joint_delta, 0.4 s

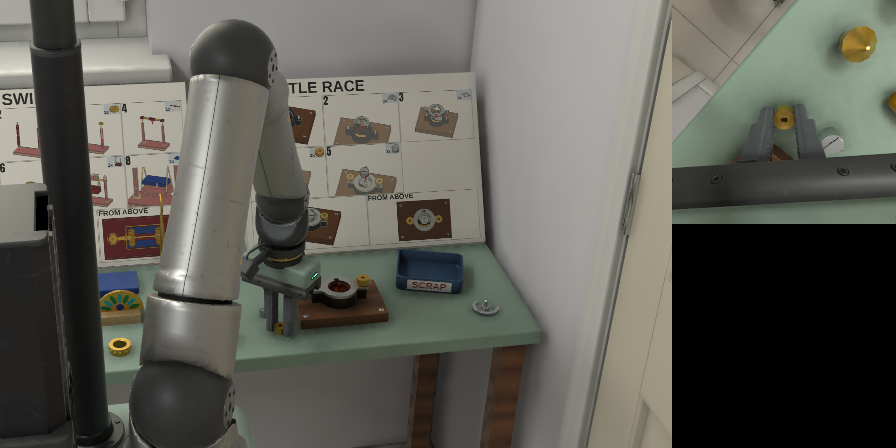R joints -67 29 -2 119 1 32 14, 225 402 15, 0 0 -100, -76 65 0, 18. Torso joints 399. Camera -40 -990 995, 21 85 -49, 98 -22 4

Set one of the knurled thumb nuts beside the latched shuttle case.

R500500500500500499500510
